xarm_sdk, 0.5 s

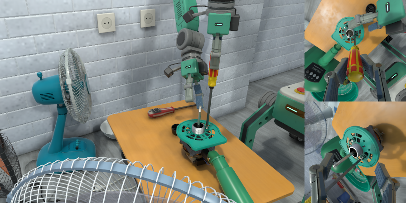R 495 -142 410, 30 64 -71, -73 -33 -60, 81. L 483 -85 557, -1 0 -100, -67 -74 0, 24. Base. Camera 936 429 788, -40 -79 -46, -89 46 0
right.set_servo_cartesian([494.6, -142.0, 410.1, -140.0, 21.3, -48.4])
right.set_gripper_position(590)
left.set_servo_cartesian([483.4, -85.1, 556.6, 179.7, 0.6, -41.8])
left.set_gripper_position(172)
base.move(0.0, 0.0, 0.0)

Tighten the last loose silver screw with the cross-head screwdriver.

right.set_servo_cartesian([494.8, -142.1, 409.9, -139.9, 21.4, -48.4])
left.set_servo_cartesian([486.0, -85.1, 554.0, 179.5, 0.8, -111.2])
left.set_gripper_position(0)
base.move(0.0, 0.1, 0.0)
